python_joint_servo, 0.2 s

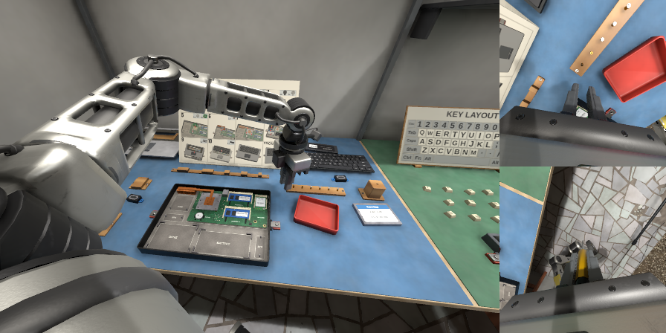R joints 97 78 -71 133 -71 108 81, 290 -290 195, 0 0 -100, -39 -92 0, 16. L joints 100 39 -111 91 -82 76 15, 484 191 50, -1 0 -100, -57 -82 1, 17. Torso joints 301. Base. Head 36 39. Camera 110 50 424, 63 46 -63, 59 -81 0
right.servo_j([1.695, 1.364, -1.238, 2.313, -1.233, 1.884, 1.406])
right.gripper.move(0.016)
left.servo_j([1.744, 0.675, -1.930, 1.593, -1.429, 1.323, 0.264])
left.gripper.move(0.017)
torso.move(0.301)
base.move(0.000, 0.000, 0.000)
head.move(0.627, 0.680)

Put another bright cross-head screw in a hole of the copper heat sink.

right.servo_j([1.700, 1.361, -1.234, 2.308, -1.226, 1.890, 1.408])
right.gripper.move(0.000)
left.servo_j([1.719, 0.502, -1.916, 1.376, -1.387, 1.328, -0.043])
torso.move(0.299)
